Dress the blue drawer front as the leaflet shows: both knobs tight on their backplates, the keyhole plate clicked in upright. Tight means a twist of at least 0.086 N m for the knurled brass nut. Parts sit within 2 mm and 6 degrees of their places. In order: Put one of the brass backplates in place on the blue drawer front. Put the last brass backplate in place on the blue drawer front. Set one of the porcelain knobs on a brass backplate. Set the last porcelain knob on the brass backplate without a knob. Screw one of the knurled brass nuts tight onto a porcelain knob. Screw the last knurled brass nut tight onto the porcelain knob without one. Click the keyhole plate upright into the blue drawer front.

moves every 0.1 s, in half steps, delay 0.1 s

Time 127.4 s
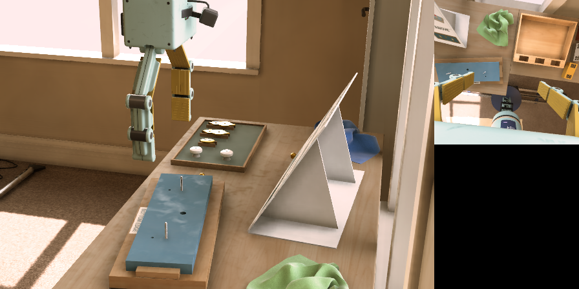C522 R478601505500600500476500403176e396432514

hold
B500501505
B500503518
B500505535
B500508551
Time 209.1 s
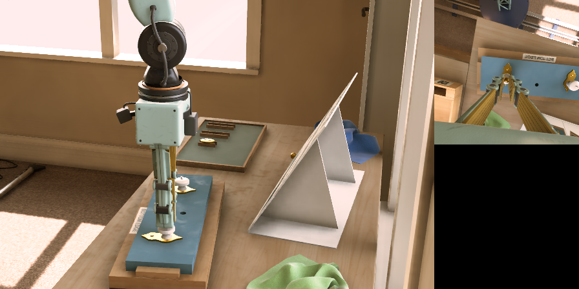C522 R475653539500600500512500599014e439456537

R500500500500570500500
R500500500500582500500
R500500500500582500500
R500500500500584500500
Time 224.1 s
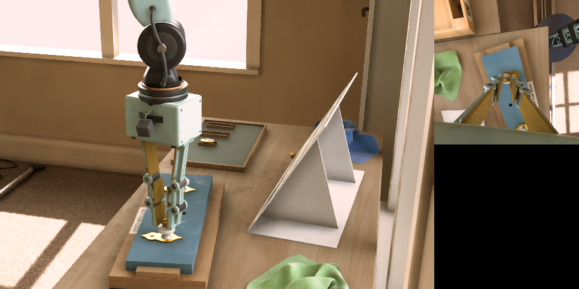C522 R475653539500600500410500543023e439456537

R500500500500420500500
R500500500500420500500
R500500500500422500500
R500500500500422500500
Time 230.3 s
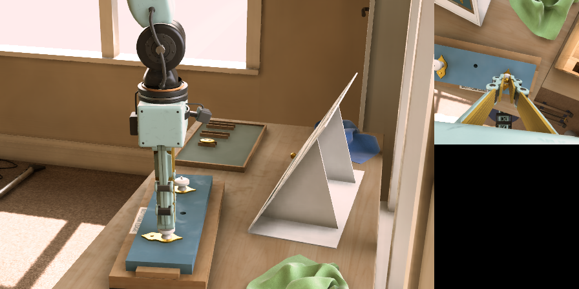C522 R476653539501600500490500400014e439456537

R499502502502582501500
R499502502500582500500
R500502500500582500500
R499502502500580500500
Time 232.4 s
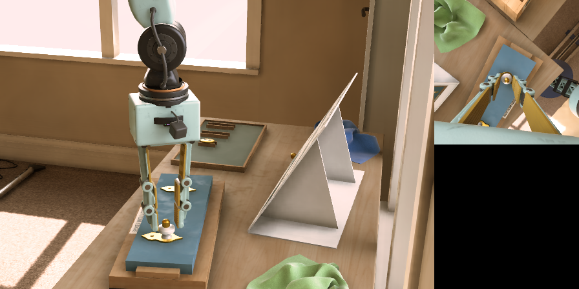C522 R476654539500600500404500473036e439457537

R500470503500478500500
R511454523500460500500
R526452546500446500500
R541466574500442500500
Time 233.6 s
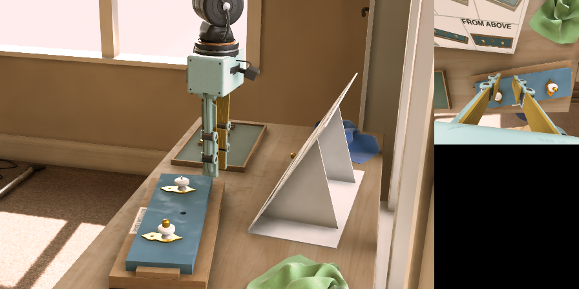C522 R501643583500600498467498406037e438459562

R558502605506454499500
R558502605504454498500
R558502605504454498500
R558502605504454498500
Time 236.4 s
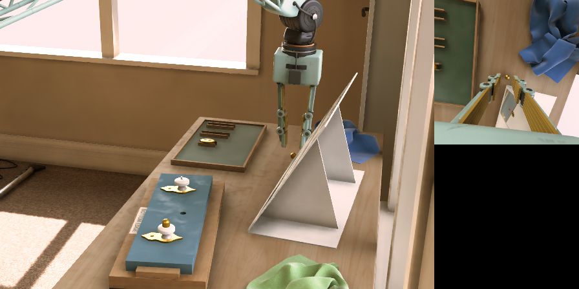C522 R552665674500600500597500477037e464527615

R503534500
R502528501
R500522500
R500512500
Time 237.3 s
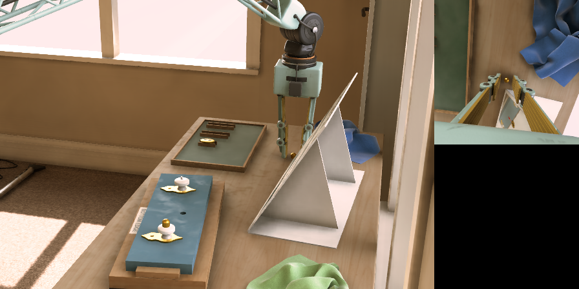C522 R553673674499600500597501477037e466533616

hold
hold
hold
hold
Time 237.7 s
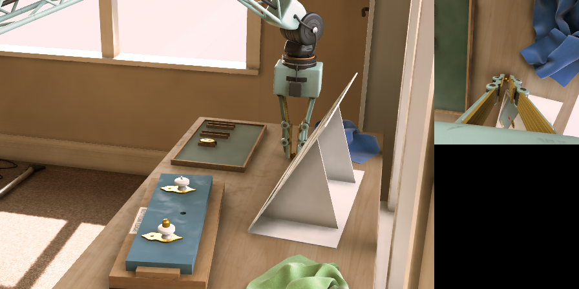C522 R553673674499600500597501477014e466533616

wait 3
R500486500
R500472500
R500450500
R500442500
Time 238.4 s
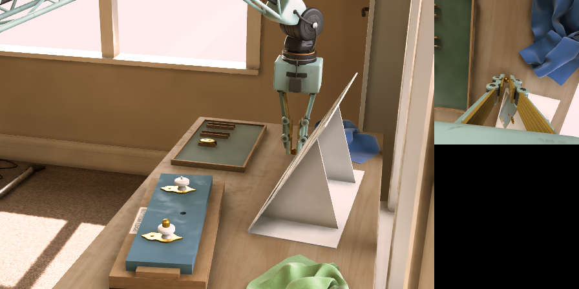C522 R553669674500600500597500477014e466531616

R498446499
R500464500
R500486500
hold
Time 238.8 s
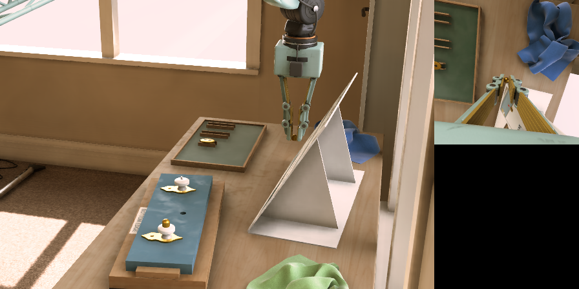C522 R553659674500600500597500477014e464524615

hold
hold
R500484500500492500500
R500462497500484500500
R489436487500468500500
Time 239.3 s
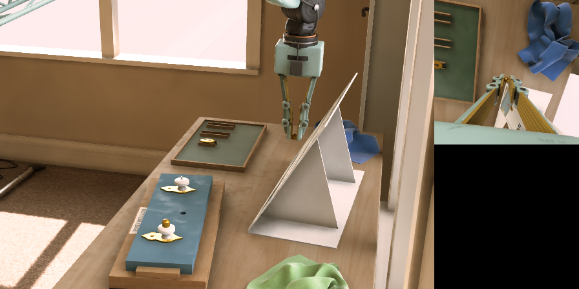C522 R552658674499600500598501480014e464524614

R474426471500452500500
R451440445500446500500
R433464422499446502500
R422486412498448503500
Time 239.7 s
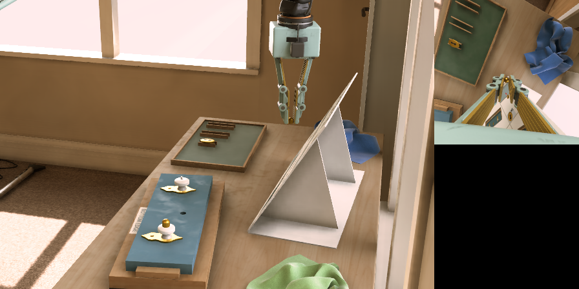C522 R547645668501600501599499511014e458507609

R421494411497450505500
R419498410497452505500
R422500410497452505500
R422498410495452504500
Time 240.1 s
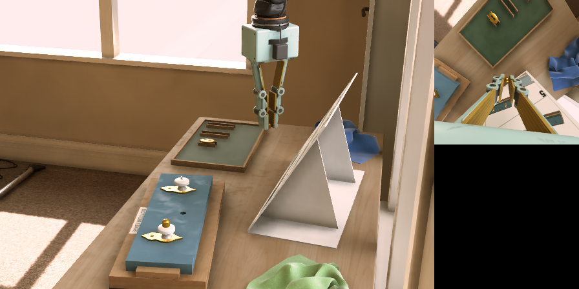C522 R532643652502600502590498543014e449486599

R421500411495452504500
R421500411495452504500
R422500410497452505500
R422500410497454505500
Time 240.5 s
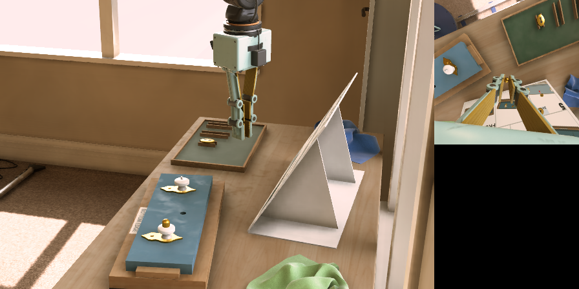C522 R513643630502600501566497575014e441472589

R421502411497454505500
R419502410495452504500
R422502410495450504500
R424506414495448504500
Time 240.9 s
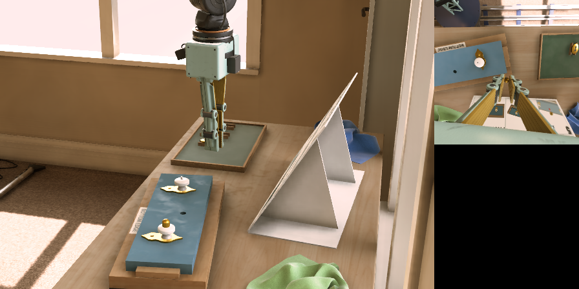C522 R496643611502600502535498593014e434462579

R431512421497448505500
R451520445497454505500
R472528467495460504500
R489530487495466504500
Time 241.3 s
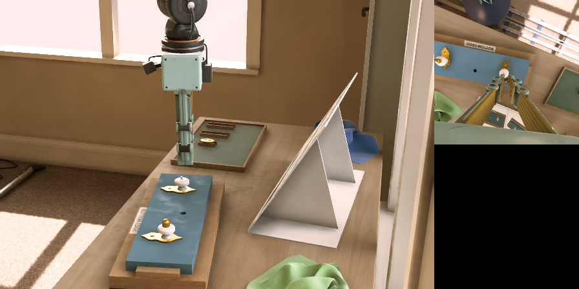C522 R482645595502600502499498600014e430456572

R498528499496474502500
R502516501499486502500
hold
hold
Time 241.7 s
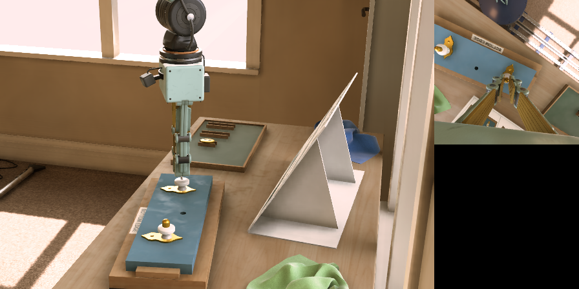C522 R480651594499600499479501598014e434460574

R500500500501500498500
hold
hold
R500502500
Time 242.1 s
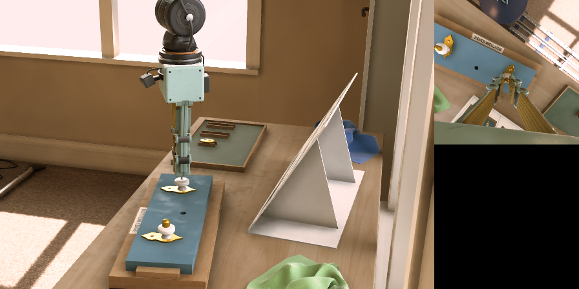C522 R480650594500600500479500598014e434459573

R500506500
R500508500
R500508500
R500508500
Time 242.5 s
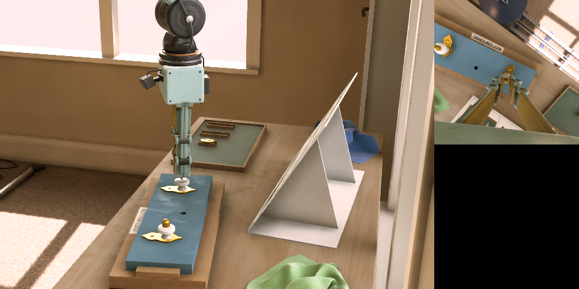C522 R480651594500600500479500598014e434460574

R500506500
R500504500
hold
hold
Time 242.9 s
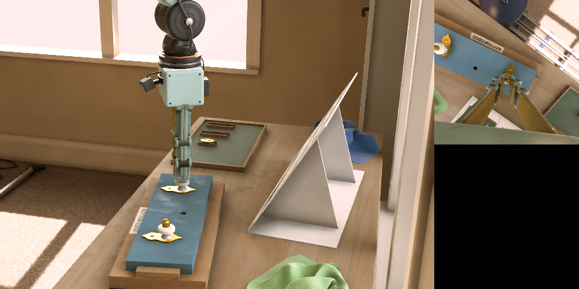C522 R480653594500600500479500598014e435461574

R500502500500534500500
R500502500500570500500
R500502500500584500500
R500502500500584500500
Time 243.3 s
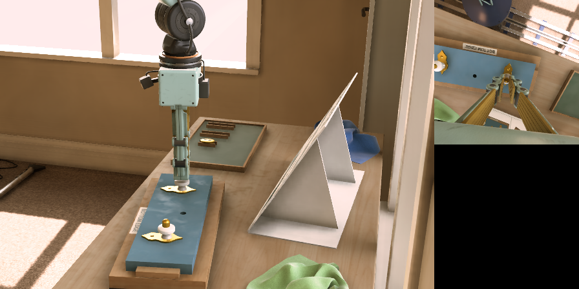C522 R480653594500600500512500599014e435461574

R500502500500584500500
R500502500500582500500
R500502500500584500500
R500502500500584500500
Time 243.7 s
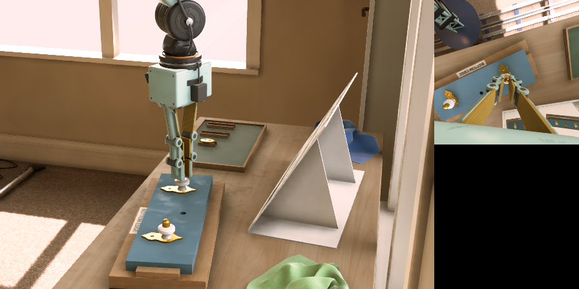C522 R480653594500600500567500574014e435461574

R500502500500584500500
R500502500500584500500
R500502500500584500500
R500502500500584500500
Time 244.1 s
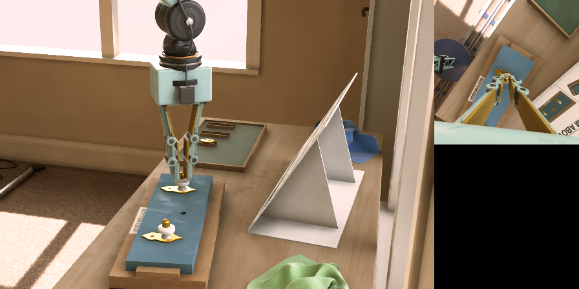C522 R480653594500600500598500521014e435461574

R500502500500584500500
R500502500502584501500
R500502500500584500500
R500502500500584500500
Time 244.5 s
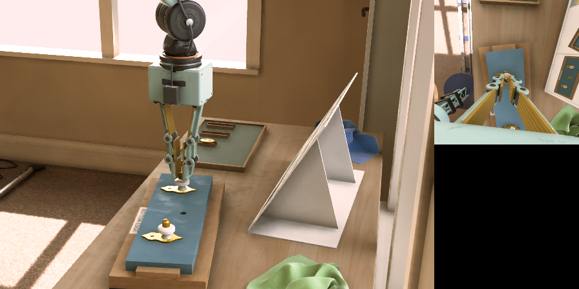C522 R480653594500600501592501461014e435461574

R500502500500584500500
R500502500502584501500
R500502500500584500500
R500502500500584500500
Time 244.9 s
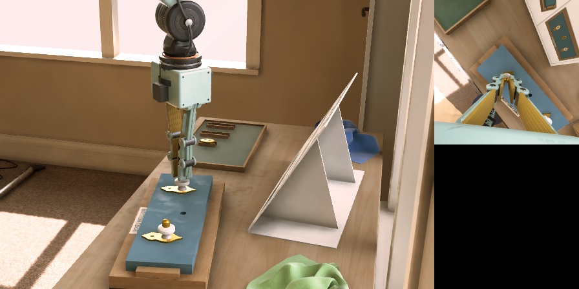C522 R480653594500600501551501414014e435461574

R500502500500584500500
R500502500500584500500
R500502500500582500500
R500502500502582501500
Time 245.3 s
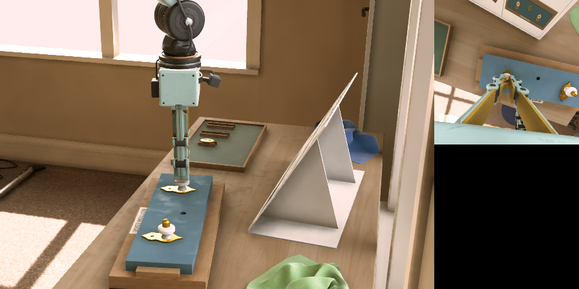C522 R480653594501600500491500400014e435461574

R500500500502582501500
R500500500500582500500
R500500500498582499500
R500500500500582500500
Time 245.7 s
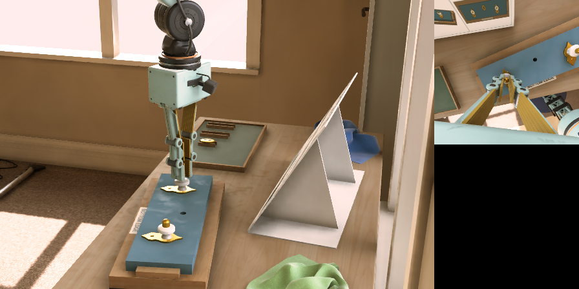C522 R480653594500600500442500419014e435461574

R500500500502580501500
R500500500502580501500
R500500500500582500500
R500500500500582500500
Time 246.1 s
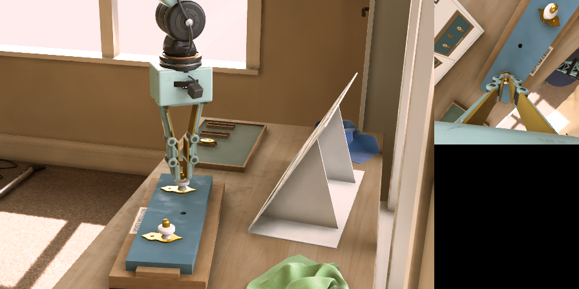C522 R480653594500600500406500467014e435461574

R500500500500582500500
R500500500500584500500
R500500500500584500500
R500500500502582501500
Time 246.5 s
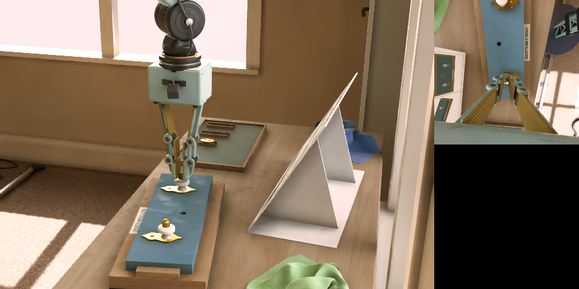C522 R480653594500600499406501535014e435461574

R500500500500582500500
R500500500498574499500
R500500500500544500500
R500500500502516501500
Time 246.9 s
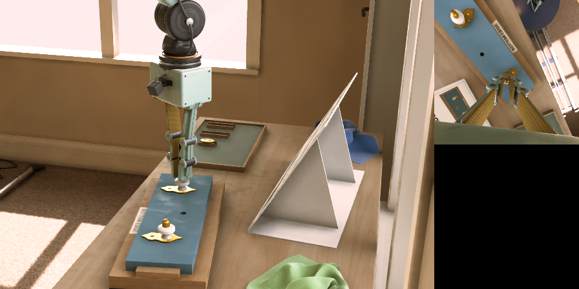C522 R480653594500600499439501580014e435461574

hold
hold
R500500500500500500514
R500500500500502500508
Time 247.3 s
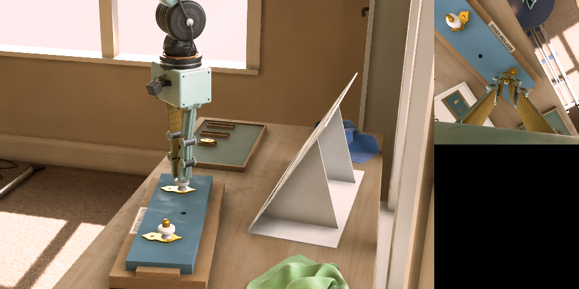C522 R480653594500600500442500581014e435461574

hold
hold
R500500500500492500500
R500500500500462500500
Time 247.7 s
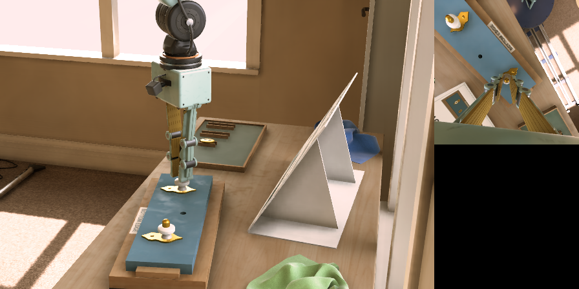C522 R480653594500600500442500581022e435461574

R502498501500432500500
R502498501500418500500
R500498500500416500500
R500500500500416500500
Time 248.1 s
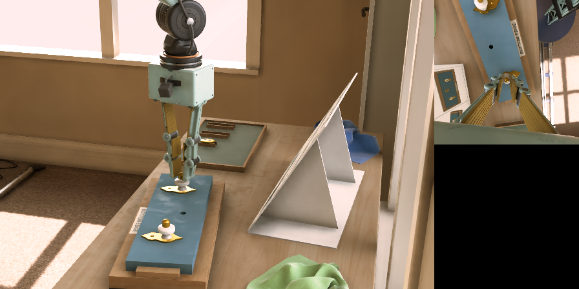C522 R480652594500600500410500544022e435461574

R500500500500416500500
R500500500500418500500
R500500500500418500500
R500500500500418500500
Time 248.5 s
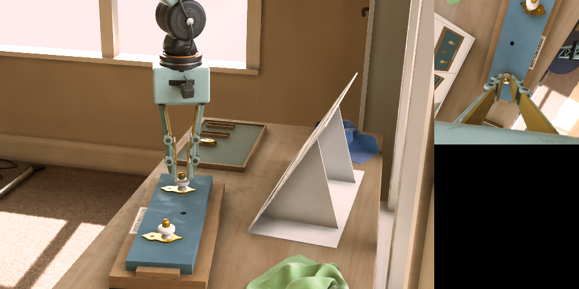C522 R480652594500600500401500483022e435461574

R500502500500416500500
R500500500500418500500
R500500500500420500500
R500500500500420500500
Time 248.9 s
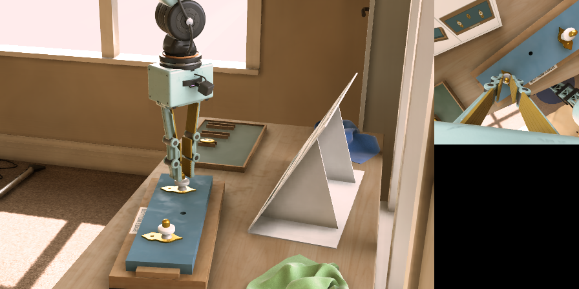C522 R480652594500600500429500429022e435461574

R500500500500420500500
R500500500500420500500
R500500500500420500500
R500500500500420500500
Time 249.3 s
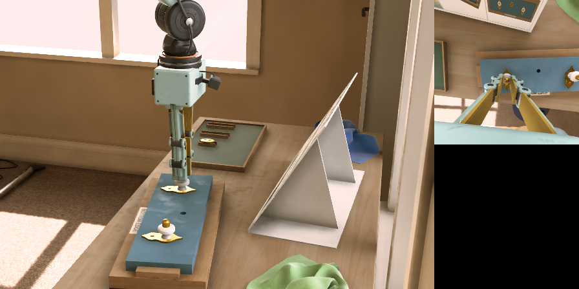C522 R480652594500600500482500402022e435461574

R500500500500418500500
R500500500500418500500
R500500500500418500500
R500500500500418500500
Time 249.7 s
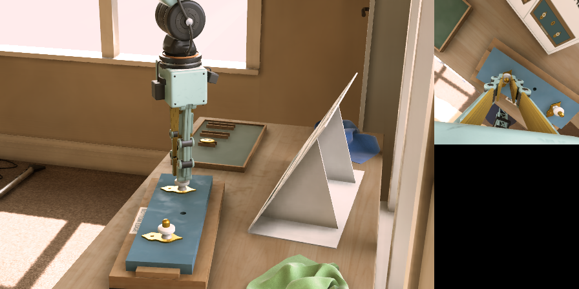C522 R480653594500600500542500409022e435461574

R500500500500418500500
R500500500500416500500
R500500500500416500500
R500500500500418500500
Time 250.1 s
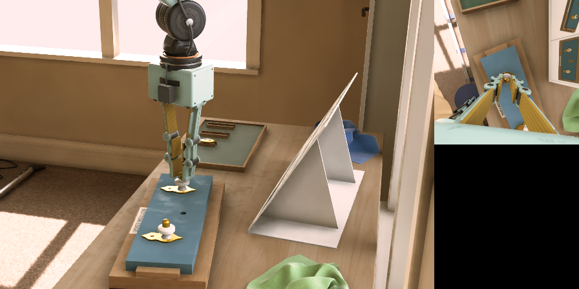C522 R480653594500600500583500444022e435461574

R500500500500418500500
R500500500500416500500
R500500500500416500500
R500500500500418500500
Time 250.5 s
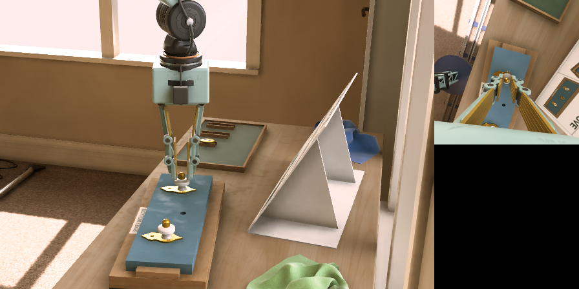C522 R480652594500600500599500511022e435461574

R500500500500418500500
R500500500500418500500
R500500500500418500500
R500500500500418500500
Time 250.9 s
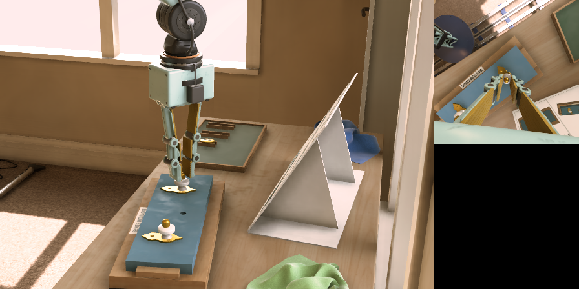C522 R480653594499600500575500567022e435461574

R500500500500416500500
R500500500500416500500
R500500500500418500500
R500500500500418500500
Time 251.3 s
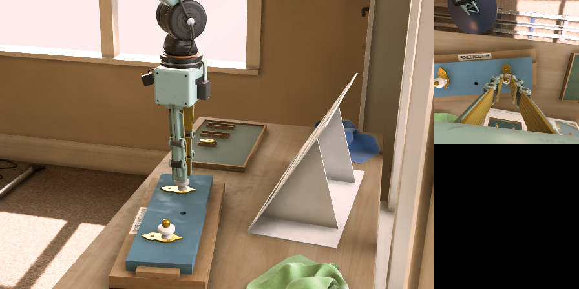C522 R480653594499600500521501598022e435461574

R500500500500426500500
R500500500500456500500
R500500500500484500478
hold
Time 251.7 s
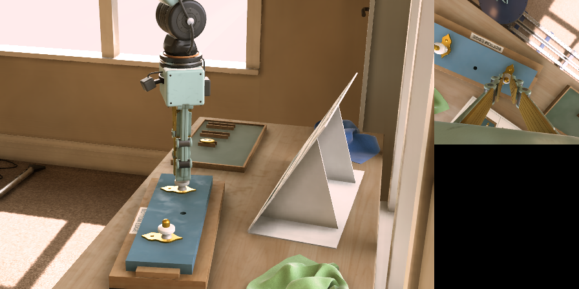C522 R480653594500600499478501598022e435461574

hold
hold
hold
hold
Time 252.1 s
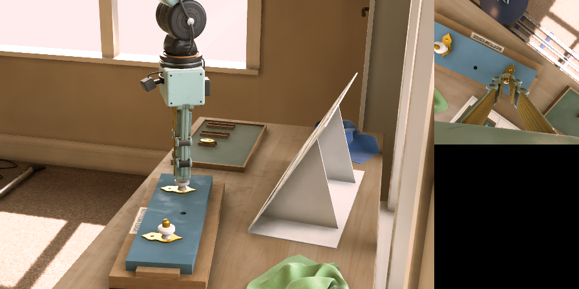C522 R480653594500600499478501598014e435461574

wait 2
R500500500500536500500
R500500500500570500500
R500500500501582498500
R500500500501582498500
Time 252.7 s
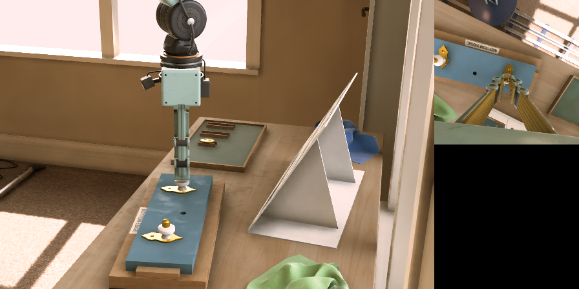C522 R480653594499600499504501600014e435461574

R500500500500584500500
R500500500500582503500
R499500502502582501500
R499500502498582499500
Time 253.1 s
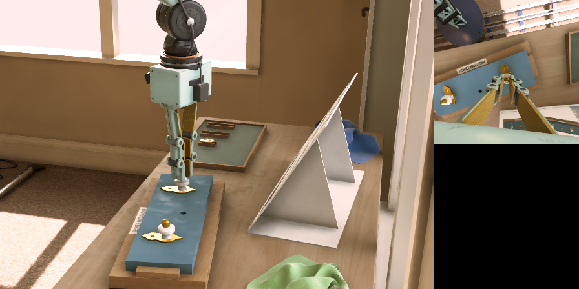C522 R480653594499600500561501579014e436461574

R499500502498582499500
R500500503502582501500
R502500501504582501500
R502500501500584500500
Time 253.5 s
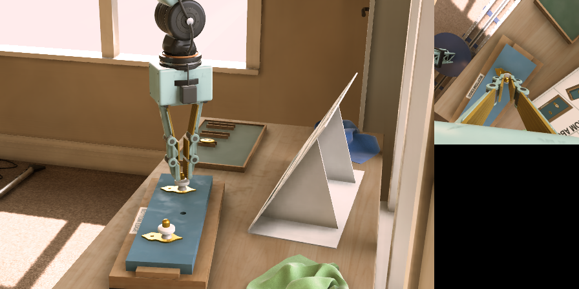C522 R480653594500600500596500529014e435461574

R502500501497584498500
R502500501500582500500
R500500503504582501500
R502500501503582500500
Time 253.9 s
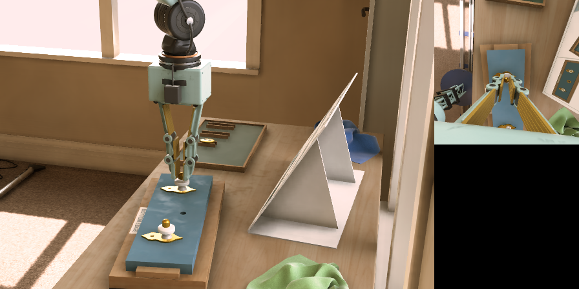C522 R480653594500600499597499475014e435461574

R502500501498582499500
R502500501500582500500
R502500501502582501500
R502500501500582500500
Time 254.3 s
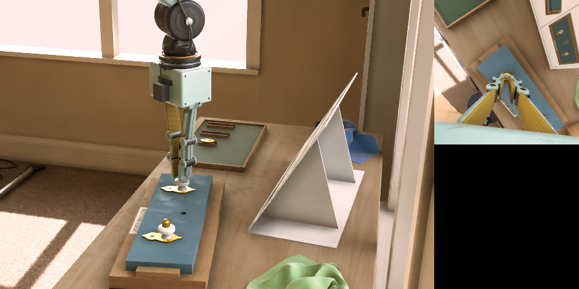C522 R480653594500600500558500418014e435461574

R500500500500582500500
R500500500500582500500
R500500500501582498500
R500500500500582500500
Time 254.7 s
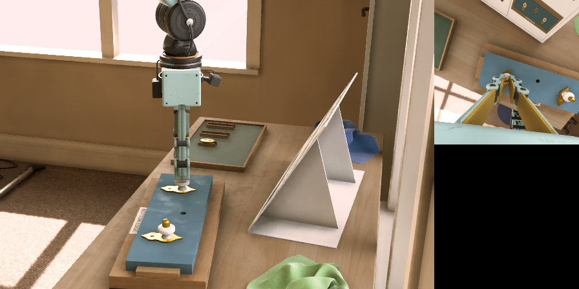C522 R480653594500600500500500400014e435461574

R500500500500582500500
R502500501502584501500
R500500500500584500500
R500500500501580498500
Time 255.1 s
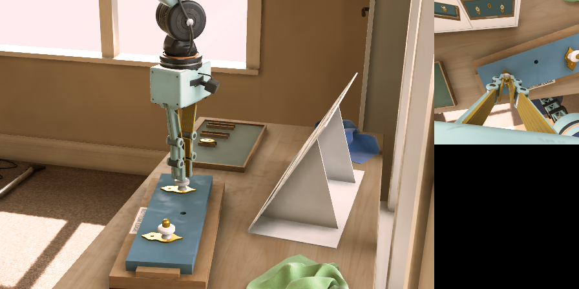C522 R480653594500600500441500419014e435461574

R500500500500578500500
R502500501500580500500
R502500501500582500500
R502500501501582498500
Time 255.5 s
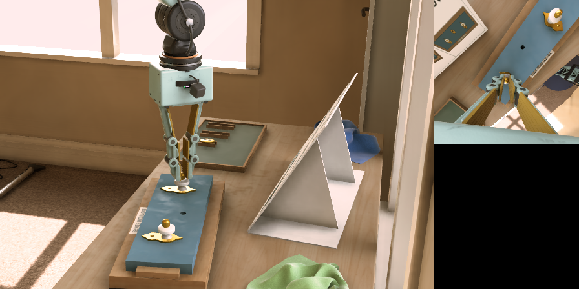C522 R480653594500600500406500467014e435461574

R502500501501582498500
R502500501500582500500
R502500501500584500500
R502500501500582500500
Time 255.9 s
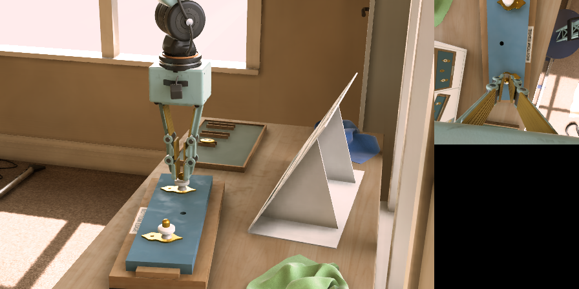C522 R480653594500600500402500520014e435461574

R502500501501582498500
R502500501501576498500
R502500501500546500500
R502500501500514500500
